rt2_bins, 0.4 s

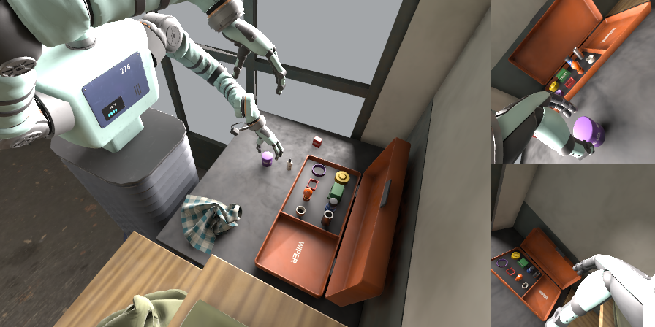R 471 57 1227, 0 0 -100, 100 0 0, 81, tips 13 -10 103, 18 89 104, 3 90 105. L 425 241 799, 0 0 -100, -100 0 0, 57, tips 13 -5 104, 17 -75 105, 3 -75 105. Base. Camera 677 -357 1527, -32 55 -77, 88 47 -3

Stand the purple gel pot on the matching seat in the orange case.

0 128 128 128 128 128 128 0 128 128 128 128 128 128 128 128 128 128 128 118 128 128 130 84 128 131 128 128 128 128 128 128 128 128 128 128
